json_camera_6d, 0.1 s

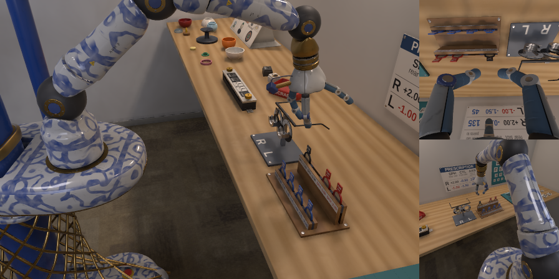R 260 -58 940, 20 80 57, 32 -60 73, 93, tips 0 -26 147, 23 13 147, -96 55 128. Camera 680, -2 -84 -55
{"arm": {"position": [0.260, -0.058, 0.940], "rotation": [-0.926, -0.029, 0.376, 0.317, -0.602, 0.733], "gripper": 0.093, "thumb": [0.000, -0.026, 0.147], "index": [0.023, 0.013, 0.147], "middle": [-0.096, 0.055, 0.128]}}

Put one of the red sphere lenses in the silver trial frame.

{"arm": {"position": [0.281, -0.028, 0.897], "rotation": [-0.929, -0.052, 0.367, 0.327, -0.580, 0.746], "gripper": 0.093, "thumb": [0.000, -0.026, 0.146], "index": [0.022, 0.013, 0.146], "middle": [-0.097, 0.056, 0.127]}}
